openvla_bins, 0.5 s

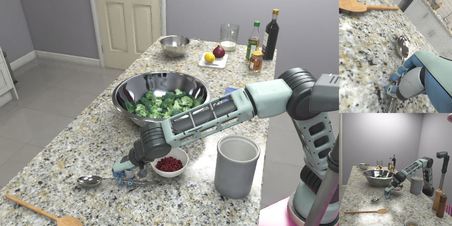R -144 225 935, 1 82 57, -97 -12 20, 5, tips 13 27 104, 13 52 105, 5 37 63, -8 34 55, -18 33 50. Camera 732, -1 -82 -57

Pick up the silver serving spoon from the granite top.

119 103 163 129 158 149 16 128 128 128 128 128 128 128 128 128 128 128 128 128 128 128
